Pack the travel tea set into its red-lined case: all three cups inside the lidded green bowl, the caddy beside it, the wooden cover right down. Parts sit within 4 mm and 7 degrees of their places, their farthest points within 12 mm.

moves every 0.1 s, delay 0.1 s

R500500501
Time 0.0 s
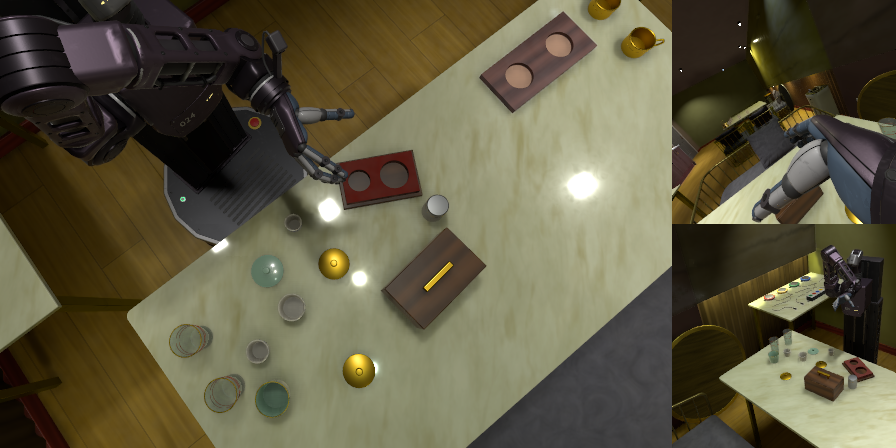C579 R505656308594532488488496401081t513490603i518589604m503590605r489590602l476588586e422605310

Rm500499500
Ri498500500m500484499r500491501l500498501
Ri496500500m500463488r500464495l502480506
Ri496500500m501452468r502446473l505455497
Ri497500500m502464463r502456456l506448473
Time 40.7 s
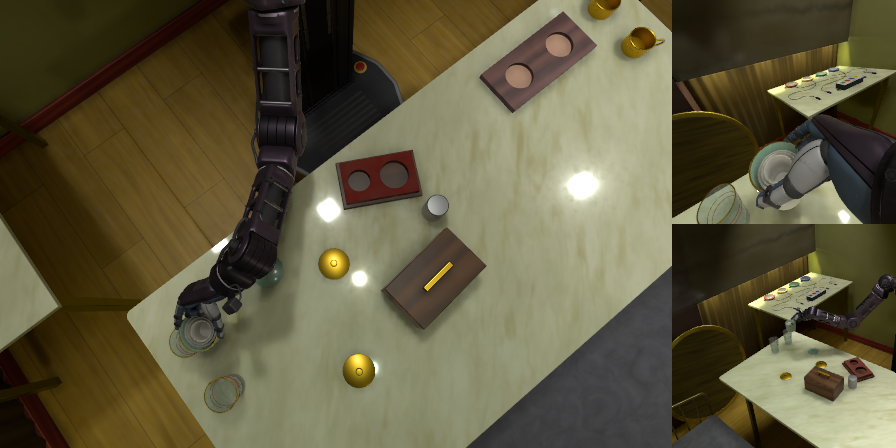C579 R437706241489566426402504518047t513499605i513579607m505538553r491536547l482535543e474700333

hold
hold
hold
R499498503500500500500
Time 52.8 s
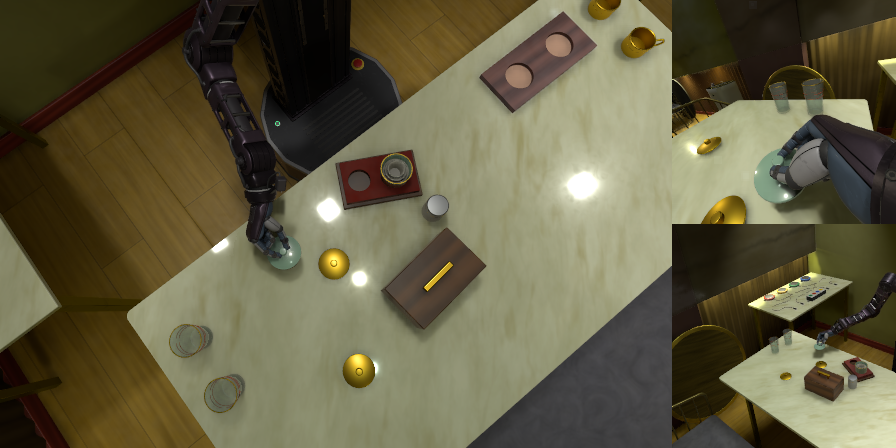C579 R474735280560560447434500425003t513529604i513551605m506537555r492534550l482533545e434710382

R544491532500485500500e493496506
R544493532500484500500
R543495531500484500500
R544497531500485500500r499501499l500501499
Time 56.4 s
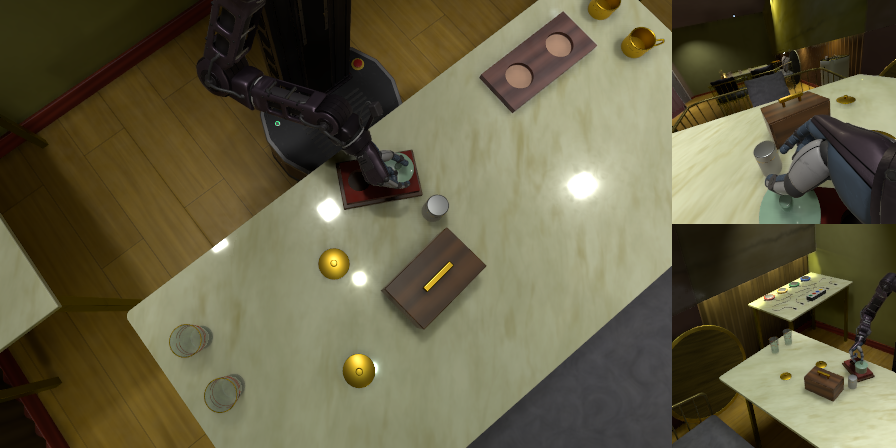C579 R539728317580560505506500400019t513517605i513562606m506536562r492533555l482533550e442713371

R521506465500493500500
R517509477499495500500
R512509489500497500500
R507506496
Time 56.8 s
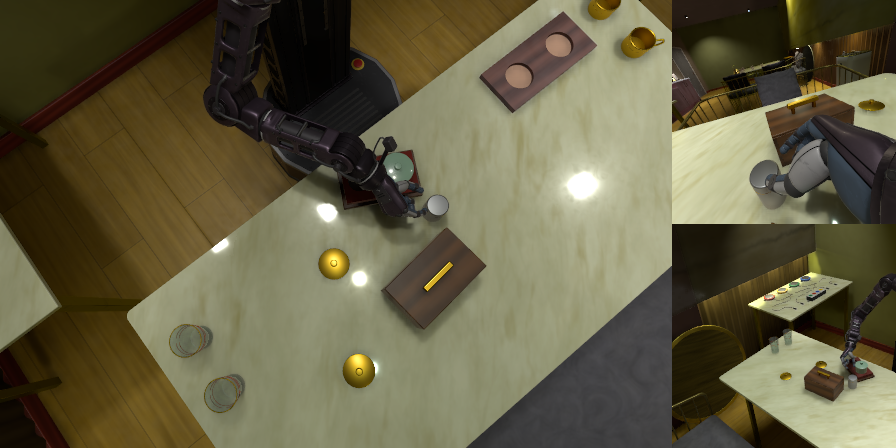C579 R547731304579560513516500401019t513517605i513562606m506536562r492534555l482533550e448709353

R503503500
hold
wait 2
Rt500498500i500503500m499500502r500500501
Rt500491501i501511501m499502514r500499508l501499503
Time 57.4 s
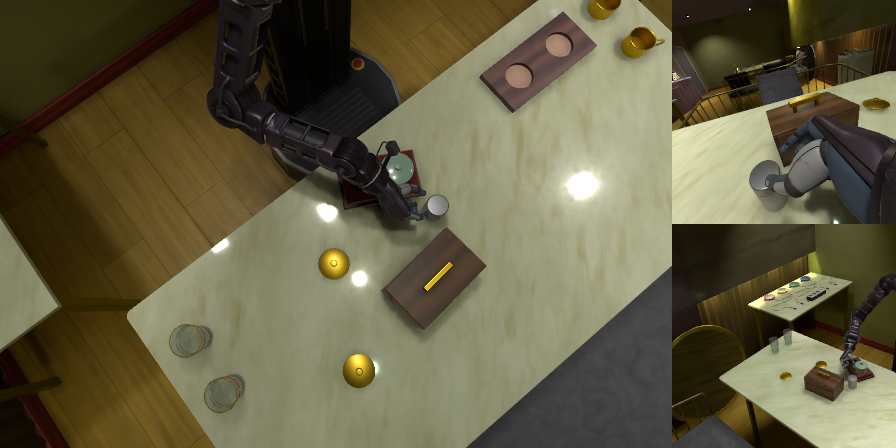C579 R548732303579560513516500401019t513517605i513562606m506536562r492533555l482533550e450709352

Rt500481501i502520501m498518534r499506530l501499517
Rt500476499i504522499m498538540r496533545l498515536
Rt500481498i504516498m499546529r498553537l494545536
Ri503508498m500533512r499545519l492553520
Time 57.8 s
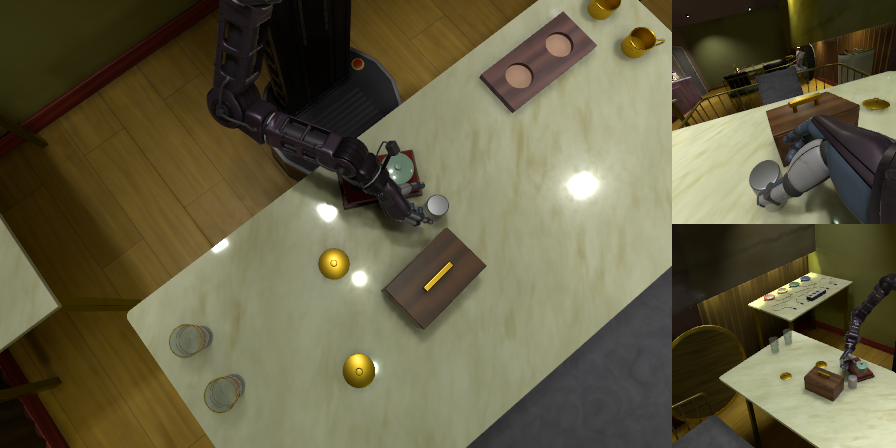C579 R548732303579560513516500401062t513497605i515584606m503560601r490548595l482536578e450709352

Rt500495499m500521501r501529502l496537502
Rr501512498l500515495
Rr500507498l501507496
R501501500t500505501i500497501m500499499r500499499l500499500
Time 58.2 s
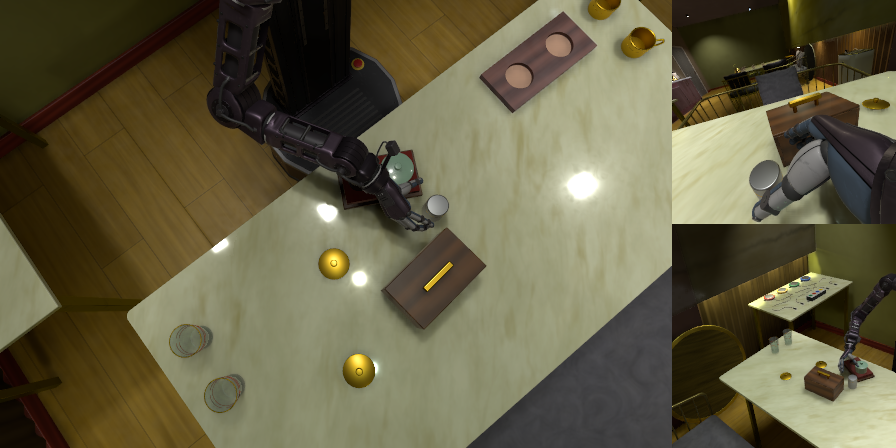C579 R548732303579560513516500401081t513490603i517589604m503589606r490589602l477582589e450709352

R506507501t500509501i500488501m500489499r500488500l499495502
R512515502
R515520503t500506501i500491500m500490500r500495500
R516520503t500506500r500496500
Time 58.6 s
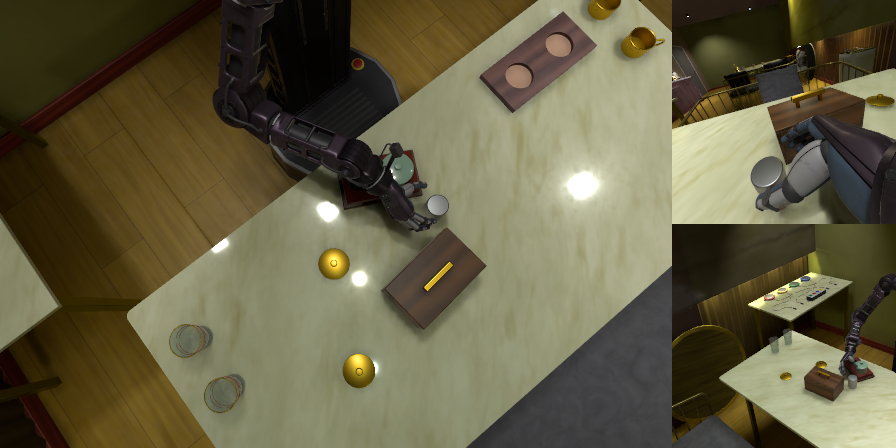C579 R552737304579560513516501401066t513498604i517577606m503578605r490578602l477574592e454711353

R514517502t500504500i501500500m500499500l500503499
R511514502t500508500i500498500m500499500r500494500l500500499
R507509502t500504500i500496500m500495500r500495500l500497500
R503504501t500504500m500495500r500495500l500496500
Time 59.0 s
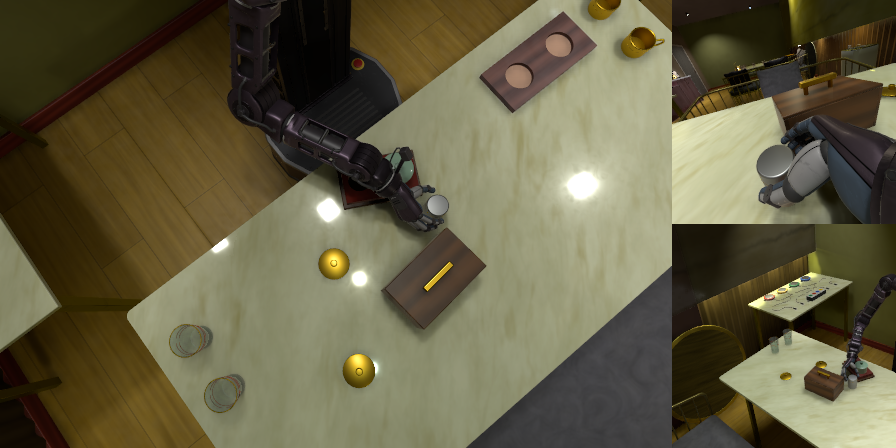C579 R557743304579560513516501401056t513506605i518574606m503575605r490573602l478572592e460713355

Rt500504500i500496500m500495500r500495500l499499499
Rt500504500i500496500m500495500r500495500l499501499
R500500501t500504500i500496500m500495500r500495500l499502498
Rt500504500i500496500m500495500r500495500l499503498
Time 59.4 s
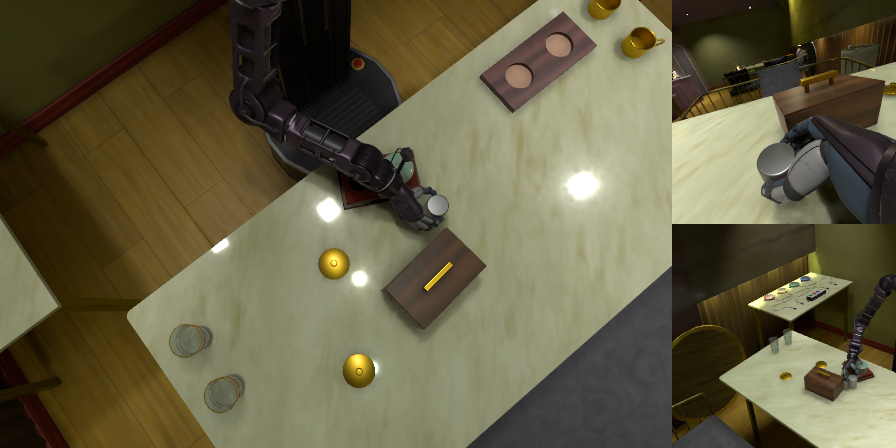C579 R557744304579560513516500401048t513509605i517569606m503569605r490567602l477569593e460713355

Rt500499500i500496500m500500499r500495500l500507498
Ri500498500m500501500r500495500
Rt500506500i500498500m500498500r500498500l500501500
Rt500514499i500496500m500496500l500499500
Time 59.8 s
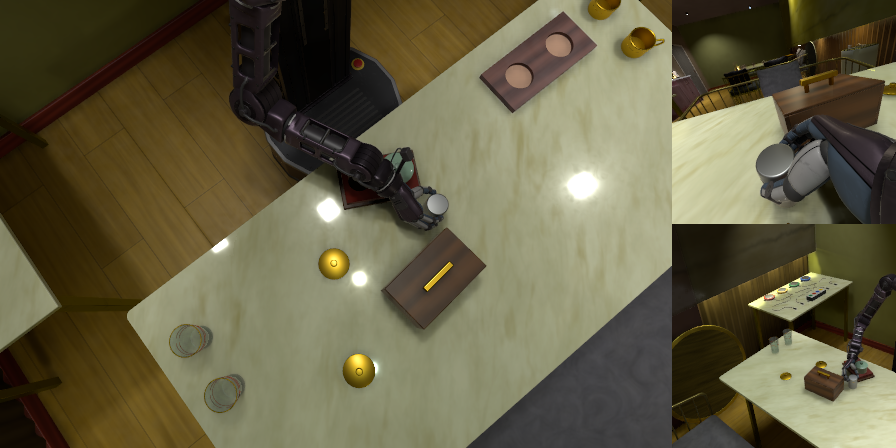C579 R557744304579560513516500401048t513508605i518567606m503569605r490563602l477575592e460713355

Rt501519498i500492499m500494499r500498500
R500491501r500497499l500499500
R499479501t500517497i500490498m500494499r500496499
R493466503499501500500
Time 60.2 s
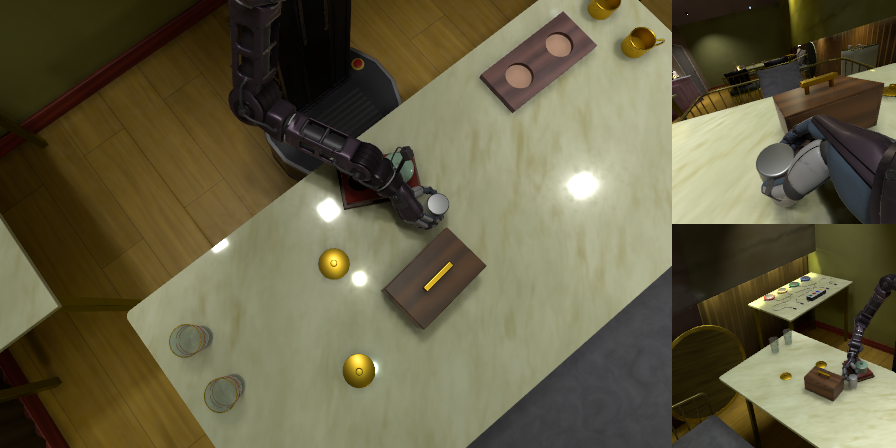C579 R556740305579560513516500401044t513510605i518567605m503567605r490563602l477573592e459713354

R486458507e481494497
R476458512500503500500e473492500
R468461515500504500500
R463467517500504500500
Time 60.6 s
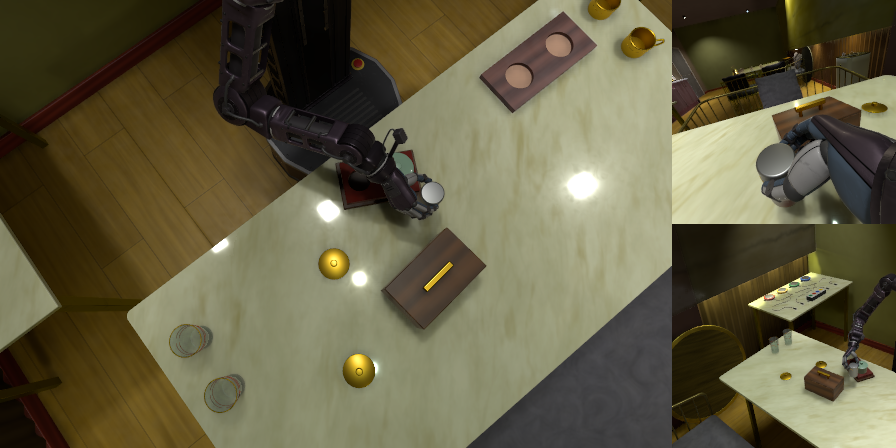C579 R549725308579560510513500401044t513510605i518566605m503567605r490562602l477572592e452711354

R459472519500504500500
R456480520500505499500
R454486520500505499500
R455498520500505500500
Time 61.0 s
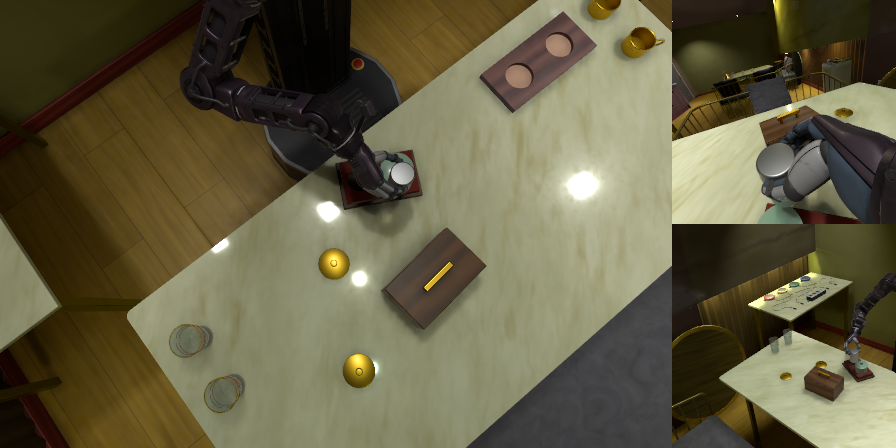C579 R528714316580560504505500400044t513510604i518566605m503567605r490562602l477572592e432705364

R458513519500505500500
R468528515500504500500
R479537509500503500500
R490536504e498501521
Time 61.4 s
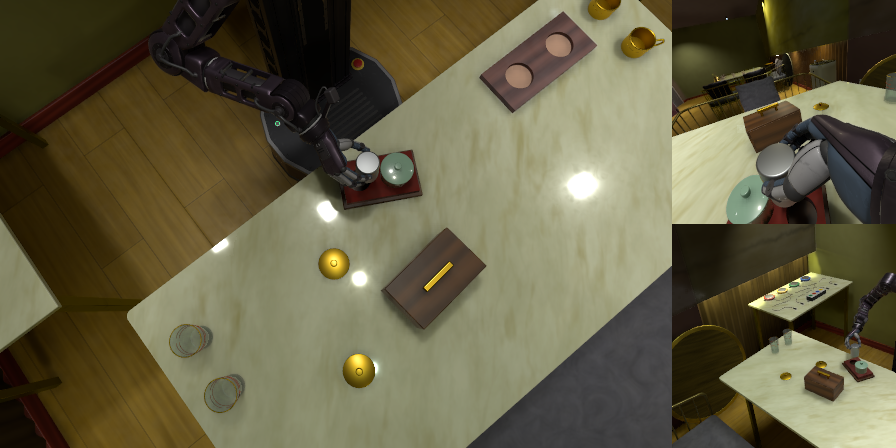C579 R515723322580560499500500400044t513510604i518566605m503567605r490562602l477572592e422701380

R496529502e501502511
R499519501e502502505
R500511500
R501505500
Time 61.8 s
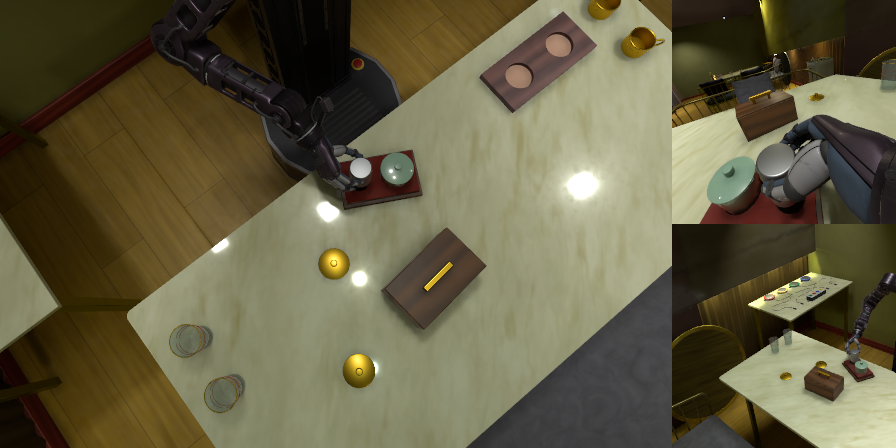C579 R513732322580560499499500400044t513510604i518566605m503567605r490562602l477572592e422702383

hold
hold
R501505499500500501500
R500510499500500502500
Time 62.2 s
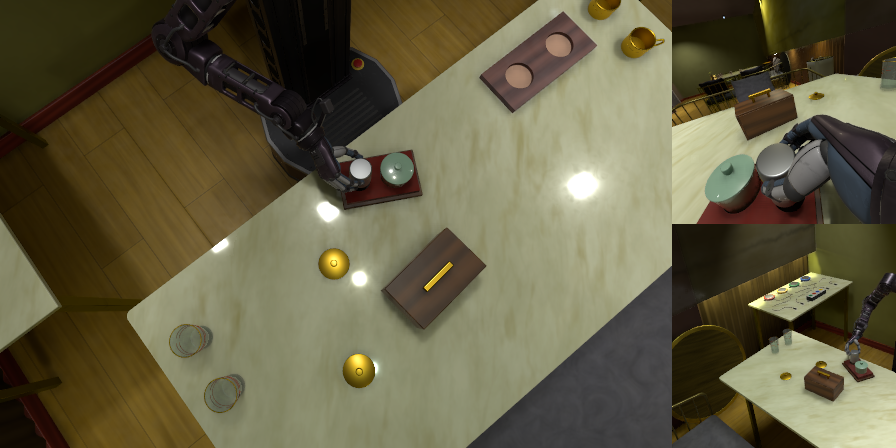C579 R513733322580560499499500400044t513510604i518566605m503567605r490562602l477572592e423702383

R500513499
R501512500
R501512500
R501510500t500513498i499493499m501496499r500498500
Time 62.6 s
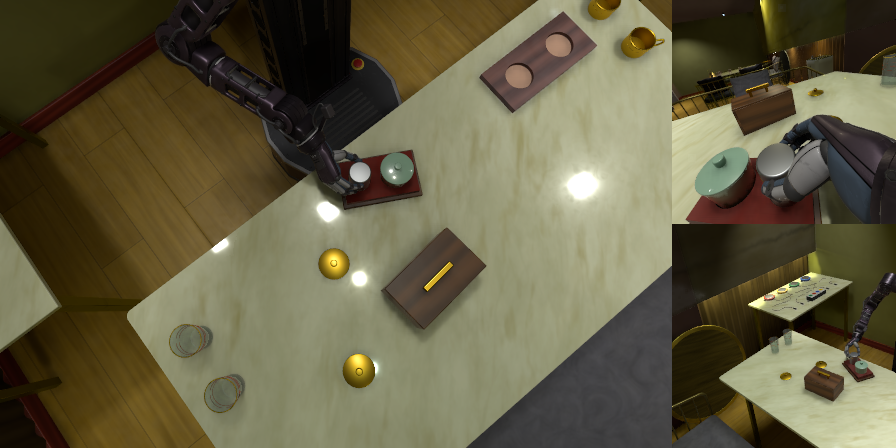C579 R513738322579561499499500400044t513510604i518566605m503567605r490562602l477572592e424703384

R501507500t500505500i500498500m500499500r500499500
Rt500499500i500501500m500501500r500501500l500501500
R500501500t500497500i500503500m500503500r500503500
Rt500495500i500505500m500505500r500506500l500505499
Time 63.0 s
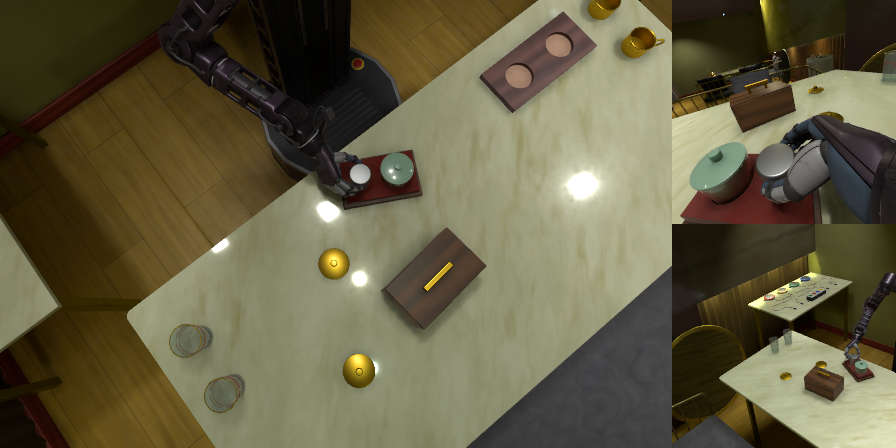C579 R513741322579561499499500400048t513508605i518568605m503568605r489564602l477573592e425704384

Rt500491500i500511500m500510500r500515500l500507498
Rt500494500i500509500m500508500r500513500l500505499
Ri500505500
R502498501
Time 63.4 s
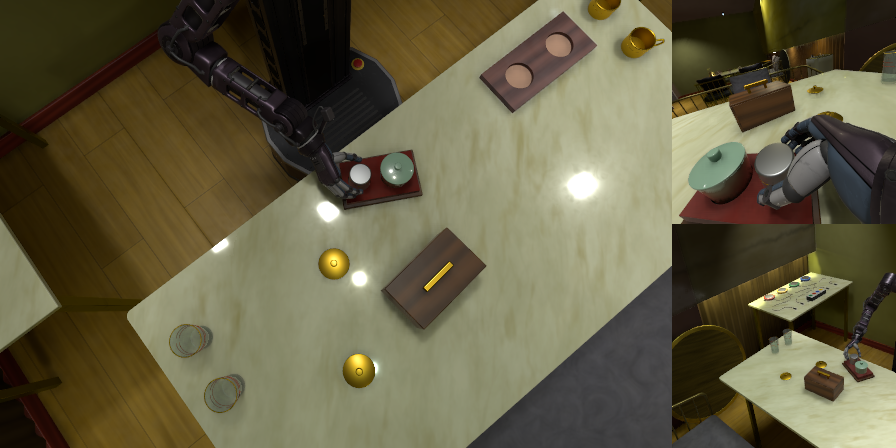C579 R513741322579561499499500400064t513501605i518578605m503577605r489577602l477579590e425704384

R502489500
R503479497499499501500
R508470488498495504500
R515466477497491507500t500506500i500494500m500494500r500494500l500493502
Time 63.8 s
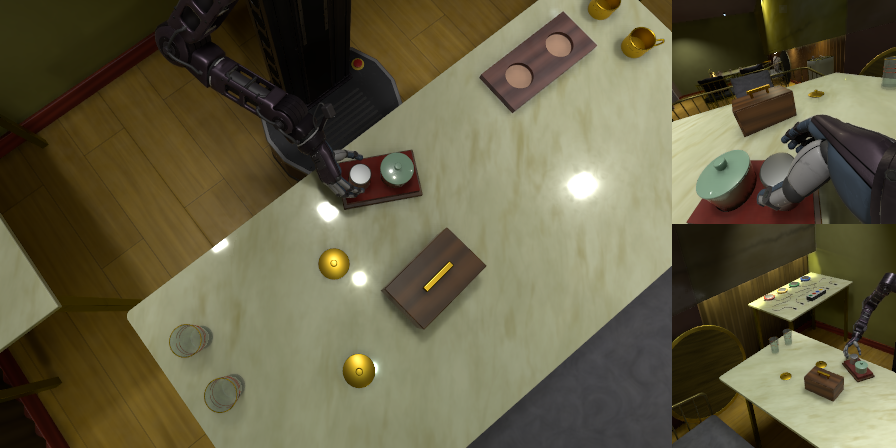C579 R514733320578563500502498400064t513501604i518578605m503577605r489578602l477579590e423702379

R521470469496489509500t500512500i500488500m500488500r500488500l500485502e501479430
R524475465496488510500t499512500i500488500m500488500r500488500e508475428
R524480464496487511500t499511500i500490500m500490500r500490500l500496500
R523482465496486511500t500504500i500498500m500499500l500498499
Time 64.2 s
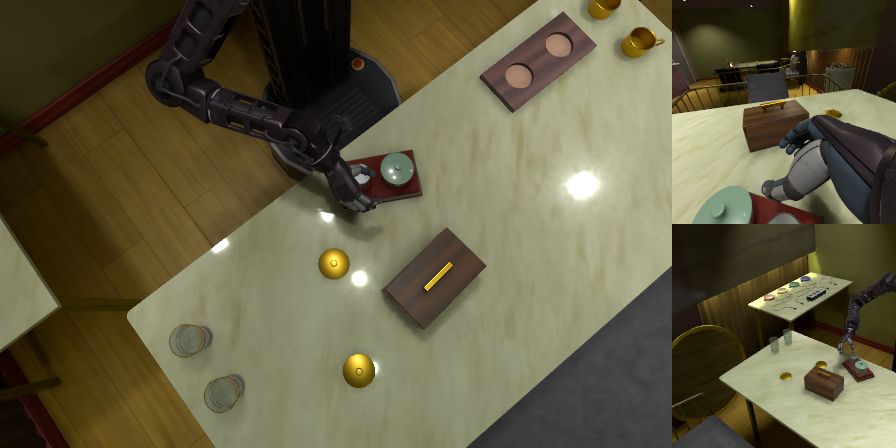C579 R523723306567573509520494402040t512513605i518565605m503565605r489566602l477565592e426693350

R523484465495486510500t500502500i500497500m500497500
R523485464495487510500m500499500
R524487464495487511500t501507499i500495499m500496499
R524487464495487511500t500503500i500498500m500499500
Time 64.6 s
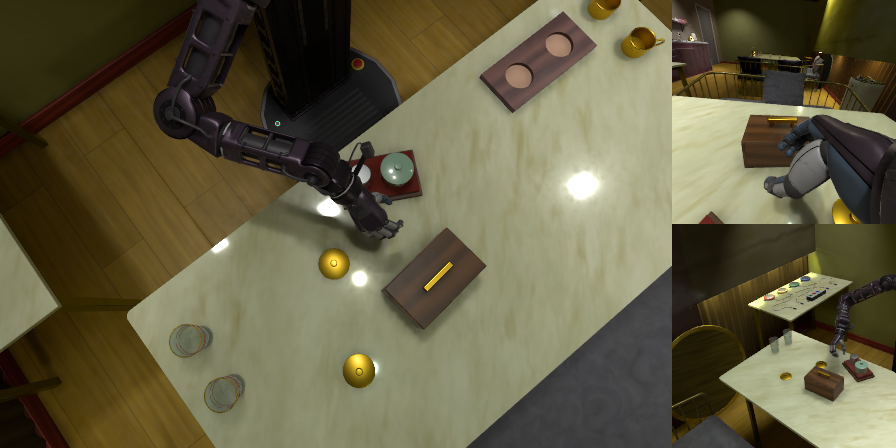C579 R532717291553584516539493408034t513516604i518562605m503563605r489563602l477564591e437684332

R525488465495487510500t500509498i500496499m500497499
R525488465495486510500t500498500i500501500m500500501
R525489465495486510500
R524489466495487510500
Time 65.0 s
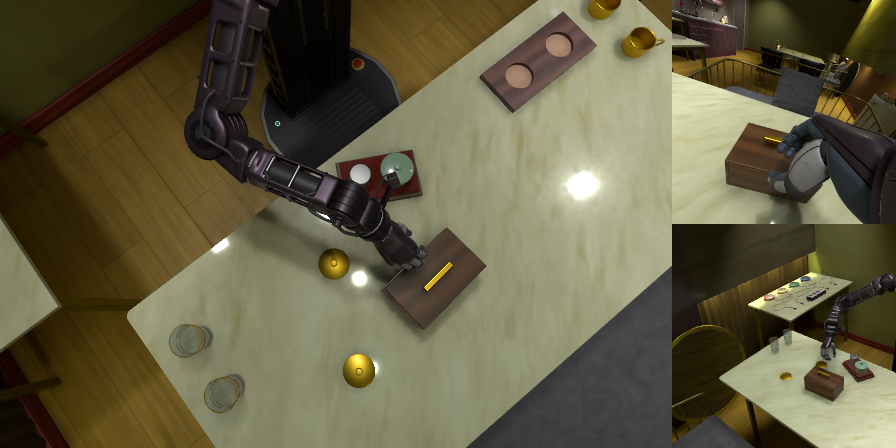C579 R540714278538590519556494417028t513520604i518560605m503561605r489563602l477564591e450681324

R522491469495488510500
R520494473496489509500m500500499
R516497479496492507500
R511499486497494505500
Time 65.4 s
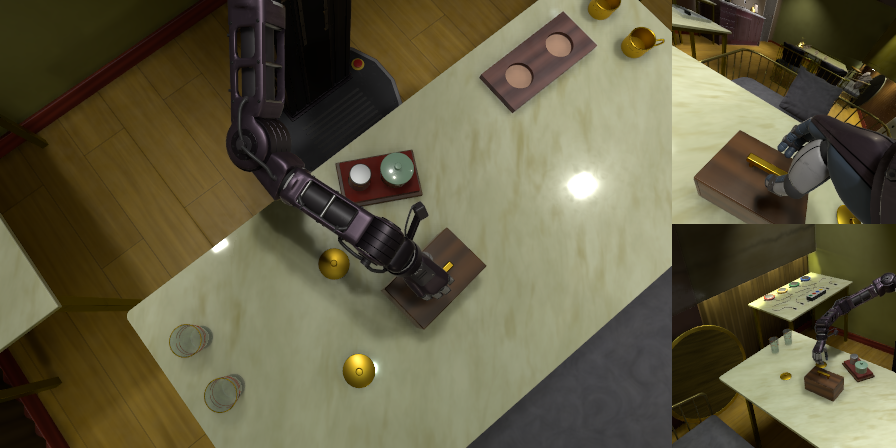C579 R549711265523595520569499428032t513517604i518561605m503562605r489563602l477564591e469676317

R506501492498497503500
R503502497
R501502500499500501500
hold
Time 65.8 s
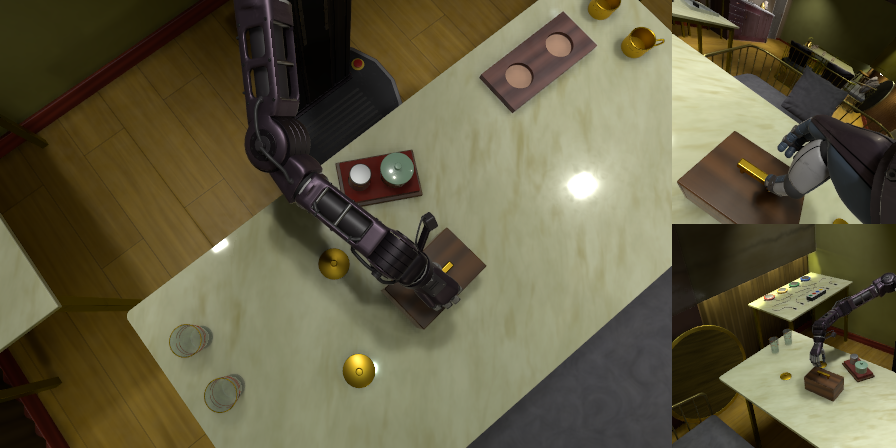C579 R551712262518597519572500431032t513517604i518561605m503562605r489563602l477564591e478674315

hold
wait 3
R500498502
hold
hold
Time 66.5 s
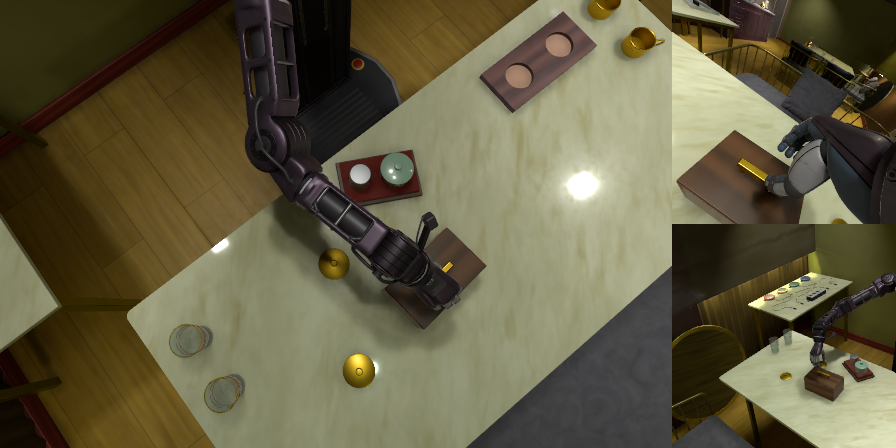C579 R551712262518597518572500431032t513517604i518561605m503562605r489563602l477564591e478674315

hold
R501508502t500504500i500497500m500496500r500495500l500494500
R502516503
R503522504t500504500i500496500m500496500r500495500
R503524505t500503500i500497500m500497500r500497500
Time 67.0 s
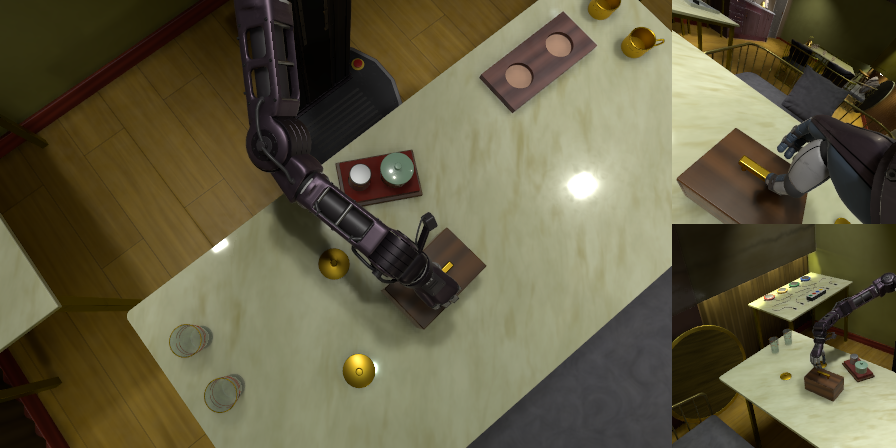C579 R552715262518597518572500431027t513519604i518559605m503559605r489559602l476560591e478675316

R503522504t499500500i500501500m500501500r500498500l500499500
R502519503t500506499i500498500m500499500
R502515503t500501500i500500501
R501511503t501507499i500496500m500497500
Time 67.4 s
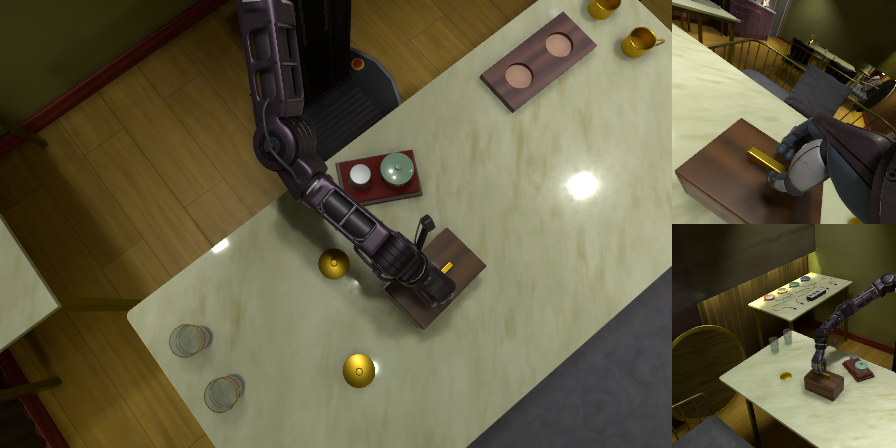C579 R553725264518597518572500431023t513522604i518558605m503558605r489556602l476558591e480679318

R501506502t500499500i500499500m500499500
Rt500505499i500497499m500499500
Rt499498501i500501500
Rt499502501i500496500m500496500r500495500l500495500
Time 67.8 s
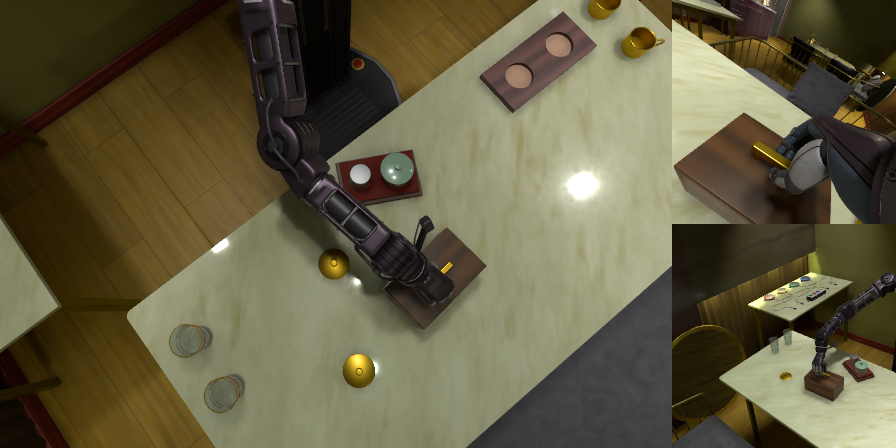C579 R553728264518597518572500431016t513526603i518555605m503555605r489556602l476558591e481680319

hold
Rt500504500m500496500r500495500l501495500
R500499502t500505500i500501500m500501500r500495500l501495500
Rt500503500r500495500
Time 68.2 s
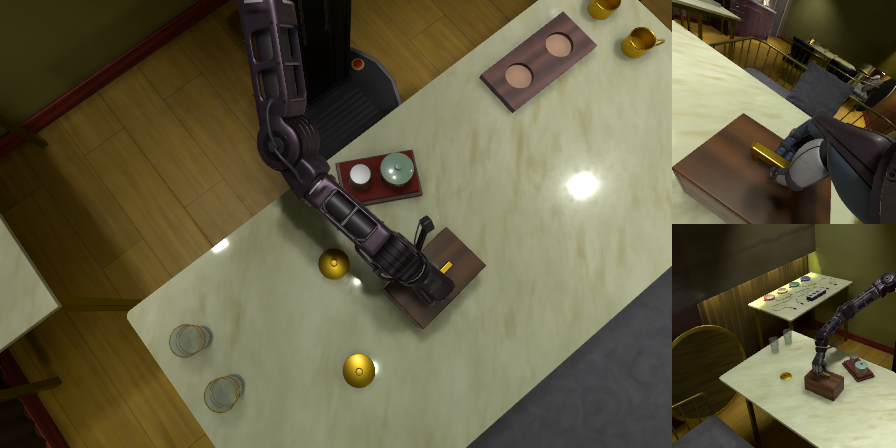C579 R553728264518597518572500431012t512527605i518553605m503552605r489551603l477552591e481680319

Rt501506498i500496499m500499499r500498499l500497500
Rt502512495i500492498m500496499r500496499
Rt502517493i499490497m500494498r501496498
Rm500496499
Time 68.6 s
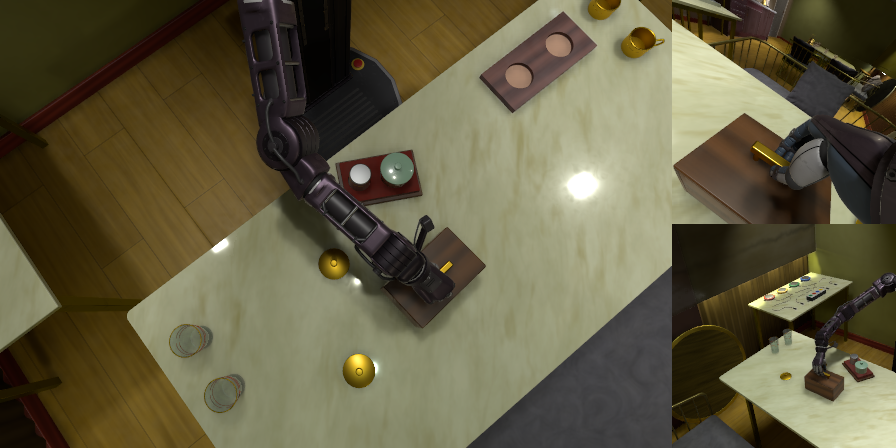C579 R553728264518597518572500431010t513529604i518551605m503551604r489550603l477549591e481680319

Rl500499500
Rr500497499
hold
hold
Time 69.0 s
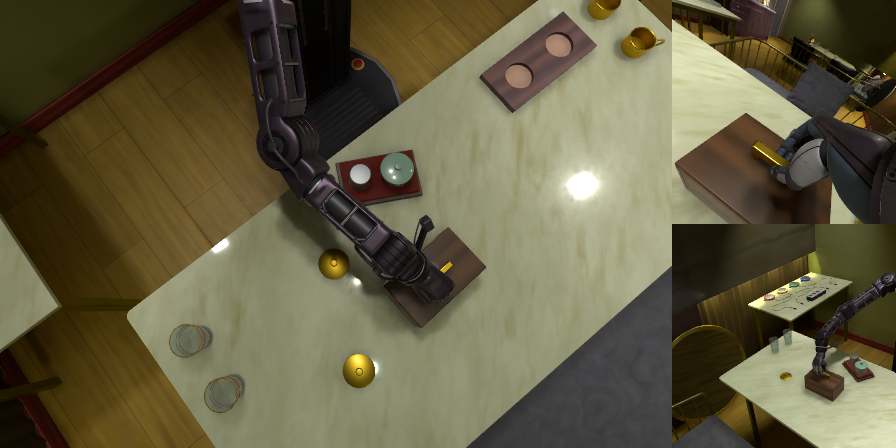C579 R553728264518597518572500431009t513529604i517551605m503551604r489549602l477549592e481680319

R500488501
R500477501
R500472501
R500475501
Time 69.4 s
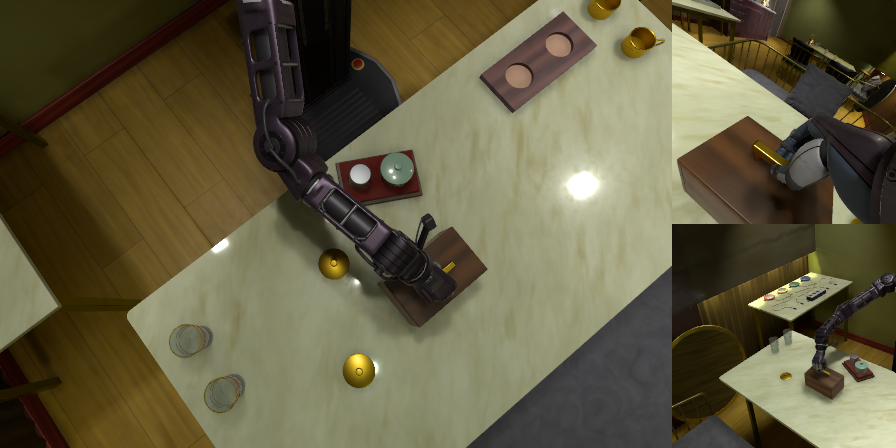C579 R553723264518597518572500431009t513530604i517552605m503551605r489549602l477548591e480679318

R500484501
hold
Rt500515495i500490497m501496499
hold
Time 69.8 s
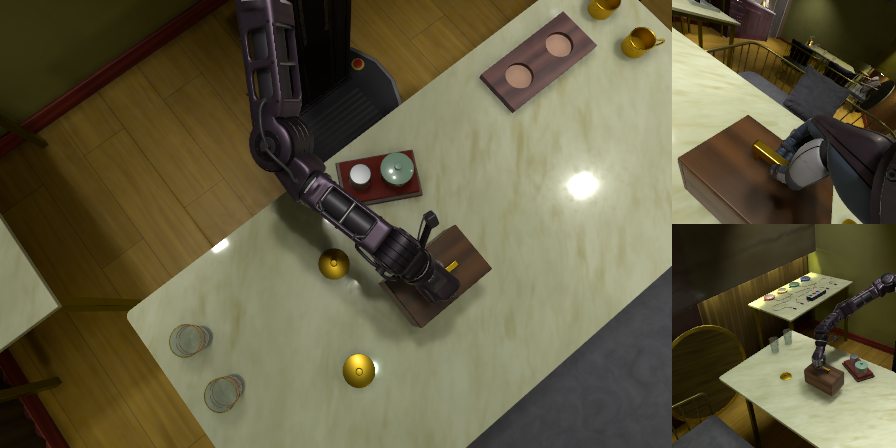C579 R553718264518597518572500431009t513530604i517552605m503551605r489549602l477548591e479677317

B500501500
B500507500
B500520500
R502498503 B501535500
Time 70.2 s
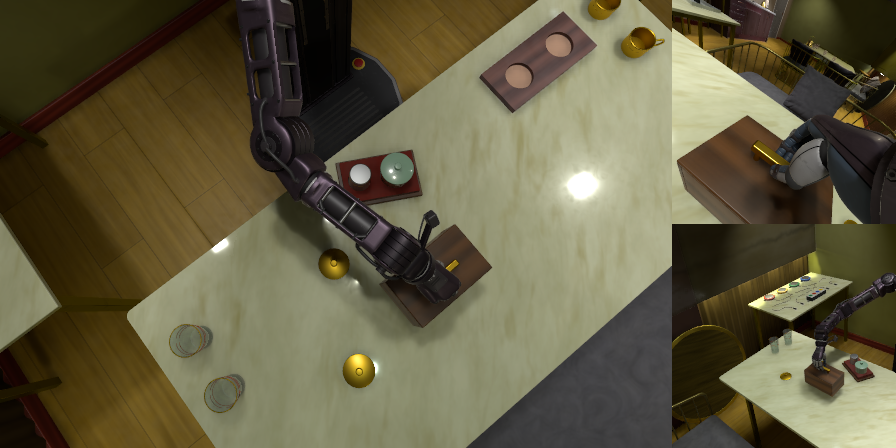C579 R554718264518597518572500431009t513529604i517552605m504551605r489549602l477548591e480677317

B501548500
B501556500
B500561500
B500562499
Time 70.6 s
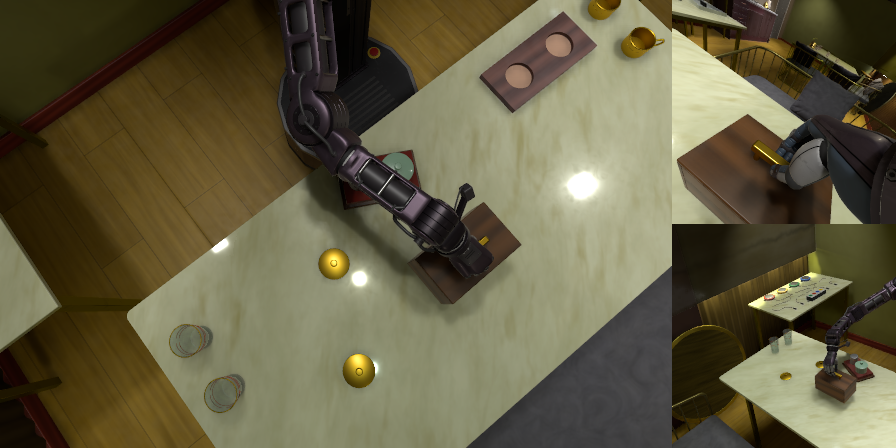C579 R571718278517597518572500431009t513529604i517552605m504551605r489549602l477548591e494677328

B501559499
Rt499515494m500496498 B501552500
B500541500
B500529500
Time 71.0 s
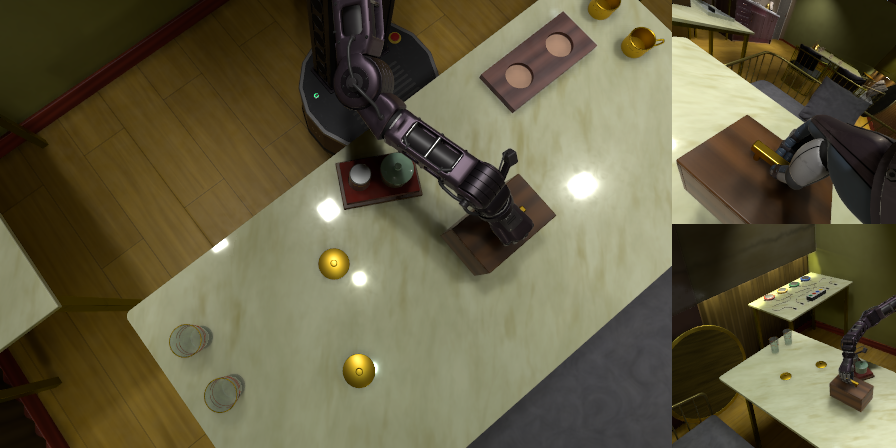C579 R590718292517597518572500431009t513529604i517552605m504551605r489549602l477548591e513677344

B500514500
hold
hold
hold
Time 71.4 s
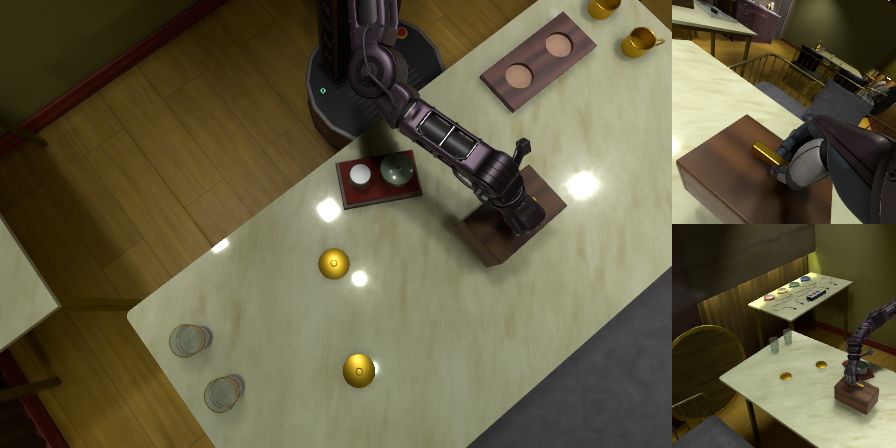C579 R594718296518597518572500431009t513529604i517551605m504551605r489549602l477548591e520677349

hold
hold
R495487504500501500500
R486477507500503500500
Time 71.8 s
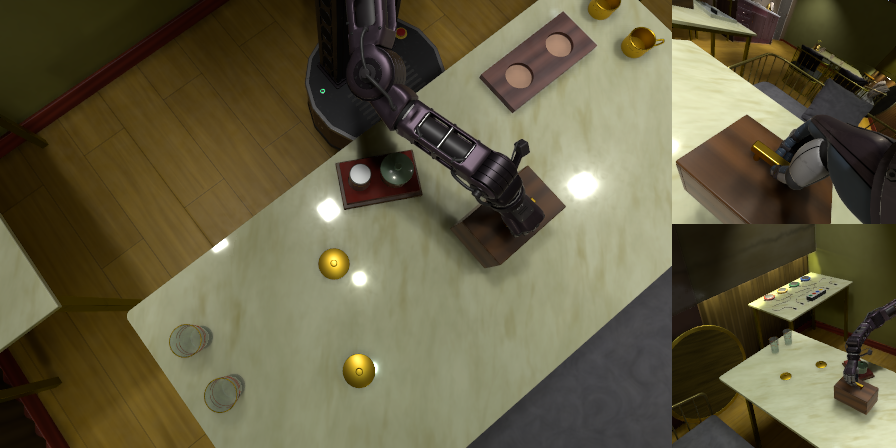C579 R593716296518597518572500431009t513529604i517551605m504551605r489549602l477548591e518676348

R473472512500507500500
R462473518500509500500
R455476521500511500500
R452480523500512500500
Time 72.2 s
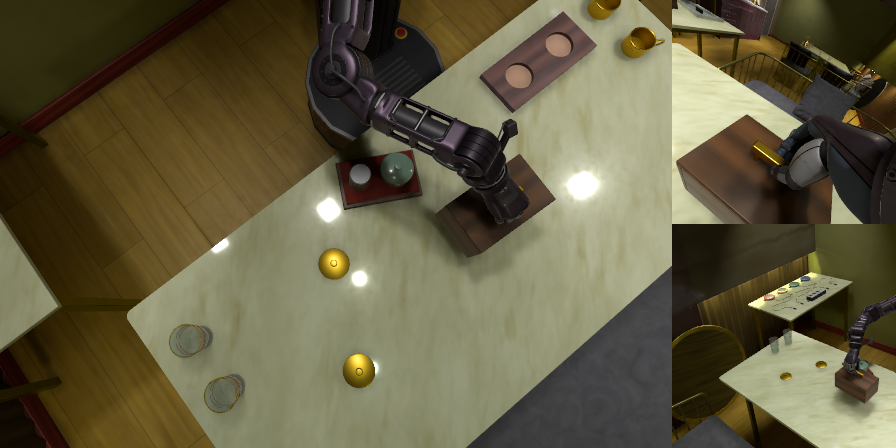C579 R578706302520597515563499422009t512529604i517551605m504551605r489549602l477548591e499674349

R451483524500512500500
R450485524501512500500
R450487523501512500500
R449489523501512500500
